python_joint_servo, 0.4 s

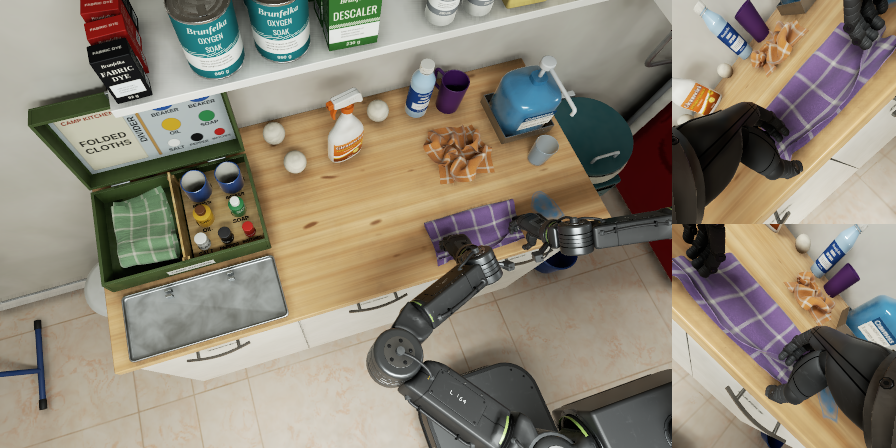R joints 94 32 -105 110 58 -69 80, 512 -53 941, -11 -1 -99, 99 13 -11, 38, tips 13 14 104, 18 64 105, 4 65 105, -11 65 102, -23 67 92. L joints 92 44 -103 114 57 -66 70, 515 123 937, -10 2 -99, -98 15 10, 38, tips 13 -14 105, 18 -65 105, 4 -64 105, -10 -65 102, -23 -67 91. Torso joints 720. Base. Camera 270 540 2077, 35 -12 -93, -30 -95 1
right.servo_j([1.647, 0.553, -1.829, 1.920, 1.010, -1.199, 1.396])
right.gripper.move(0.038)
right.move_thumb(0.013, 0.014, 0.104)
right.move_index(0.018, 0.064, 0.105)
right.move_middle(0.004, 0.065, 0.105)
right.move_ring(-0.011, 0.065, 0.102)
right.move_little(-0.023, 0.067, 0.092)
left.servo_j([1.605, 0.770, -1.795, 1.984, 0.991, -1.152, 1.228])
left.gripper.move(0.038)
left.move_thumb(0.013, -0.014, 0.105)
left.move_index(0.018, -0.065, 0.105)
left.move_middle(0.004, -0.064, 0.105)
left.move_ring(-0.010, -0.065, 0.102)
left.move_little(-0.023, -0.067, 0.091)
torso.move(0.720)
base.move(0.000, 0.000, 0.000)

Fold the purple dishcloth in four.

right.servo_j([1.648, 0.542, -1.814, 1.817, 1.068, -1.170, 1.295])
right.gripper.move(0.039)
right.move_thumb(0.013, 0.013, 0.104)
right.move_index(0.018, 0.065, 0.105)
right.move_middle(0.003, 0.065, 0.105)
left.move_index(0.017, -0.065, 0.104)
left.move_little(-0.023, -0.067, 0.092)
